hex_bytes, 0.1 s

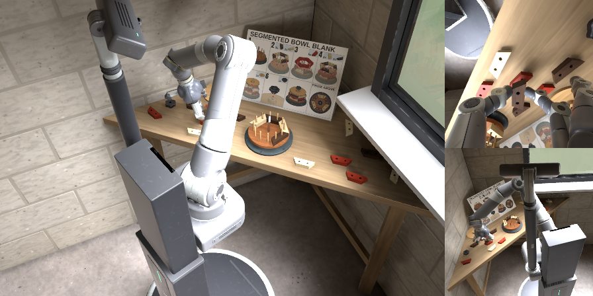R -162 1279 1336, 22 97 4, -16 -1 99, 20, tips 0 -24 175, 30 106 171, 0 20 177, -30 99 175. Base. Camera 1355, -4 75 66, 100 6 0

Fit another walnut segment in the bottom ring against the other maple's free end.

75274F7F17B280368AF768008008008007EF8018008008008007F1803800800800
